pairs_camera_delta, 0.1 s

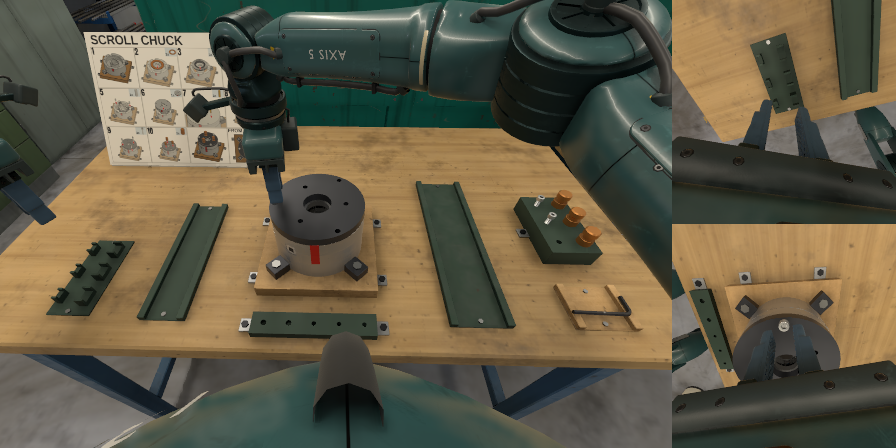R -97 -56 486, 0 68 73, -14 -72 67, 23. L -433 -21 435, 0 67 74, 86 38 -35, 29. Base. Head 2 47. Camera 1331, 0 -68 -73

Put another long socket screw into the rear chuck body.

R: position x=+32 y=-6 z=-2 rotation rx=-0.5 ry=-6.8 rz=-7.3 | L: position x=+0 y=+0 z=+0
